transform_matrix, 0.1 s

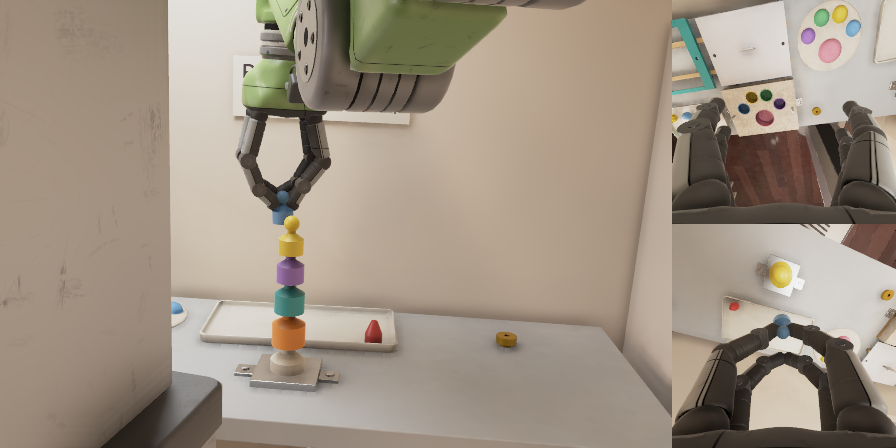R 459 26 968, 0 3 -100, -49 87 3, 6, tips 19 -12 146, 18 10 146, -18 5 143, -18 -5 143. L 387 344 987, 0 0 -100, 0 -100 0, 126, tips 18 74 147, 18 -74 147, -18 -74 147, -18 74 147. Base. Camera -271 -229 1115, 94 24 -23, 26 -97 4
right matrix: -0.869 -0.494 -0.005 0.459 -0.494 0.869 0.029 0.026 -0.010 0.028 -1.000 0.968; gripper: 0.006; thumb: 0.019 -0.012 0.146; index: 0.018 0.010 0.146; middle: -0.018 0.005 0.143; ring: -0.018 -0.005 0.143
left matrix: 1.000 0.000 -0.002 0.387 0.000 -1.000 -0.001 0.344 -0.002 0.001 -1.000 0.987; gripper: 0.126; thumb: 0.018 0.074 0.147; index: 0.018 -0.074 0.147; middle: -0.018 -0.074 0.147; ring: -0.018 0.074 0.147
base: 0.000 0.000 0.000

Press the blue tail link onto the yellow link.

right matrix: -0.869 -0.494 -0.019 0.430 -0.494 0.869 0.029 0.009 0.003 0.035 -0.999 0.999; gripper: 0.000; thumb: 0.019 0.009 0.136; index: 0.018 -0.019 0.130; middle: -0.018 -0.016 0.131; ring: -0.018 0.015 0.131
left matrix: 1.000 0.000 -0.002 0.387 0.000 -1.000 0.000 0.344 -0.002 0.000 -1.000 0.987
